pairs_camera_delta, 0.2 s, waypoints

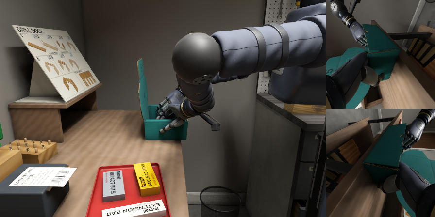R -4 36 1118, -72 64 28, -8 32 -94, 6, tips 12 36 124, 21 56 124, 4 57 124, -13 57 121, -28 59 109. L -2 81 893, -74 63 23, -8 27 -96, 7, tips 13 -37 122, 21 -60 124, 4 -59 123, -13 -59 122, -28 -61 109. Base. Camera 339, 0 -96 -27

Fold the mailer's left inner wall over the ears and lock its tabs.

R: position x=-1 y=+11 z=+3 rotation rx=+0.1 ry=-0.7 rz=+1.5 grip=-6 thumb thumb_x=+4 thumb_y=+13 thumb_z=-4 index index_x=+0 index_y=-5 index_z=-2 middle middle_x=+0 middle_y=-2 middle_z=+0 ring ring_x=+0 ring_y=-2 ring_z=-1 little little_x=+0 little_y=+0 little_z=+0 | L: position x=-1 y=+3 z=+3 rotation rx=-0.1 ry=+0.4 rz=-0.5 grip=-7 thumb thumb_x=+7 thumb_y=-24 thumb_z=-10 index index_x=-1 index_y=+14 index_z=-6 middle middle_x=+0 middle_y=+5 middle_z=-2 ring ring_x=+0 ring_y=+2 ring_z=+0 little little_x=+0 little_y=+1 little_z=+0 | base forward=+0 left=+0 turn_left=+0.0
